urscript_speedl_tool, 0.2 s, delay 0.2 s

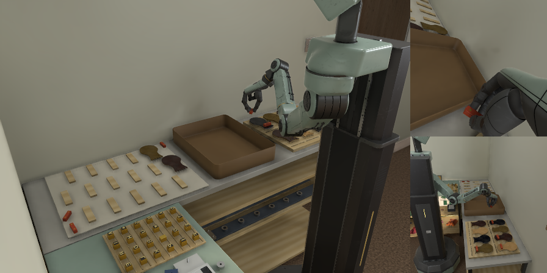R 229 718 1716, 0 100 0, -91 0 40, 8, tips 20 42 148, 30 69 150, 8 70 149, -13 51 68. Base. Camera 879, -1 45 89, 100 2 0

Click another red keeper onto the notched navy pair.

speedl(in_tool([0.000, 0.000, 0.000, 0.00, 0.00, 0.00]), a=5)
rq_move(255)
set_thumb([0.000, 0.000, 0.000])
set_index([0.000, 0.000, 0.000])
set_middle([0.000, 0.000, 0.000])
set_ring([0.000, 0.000, 0.000])
set_base([0.010, 0.000, -0.14])
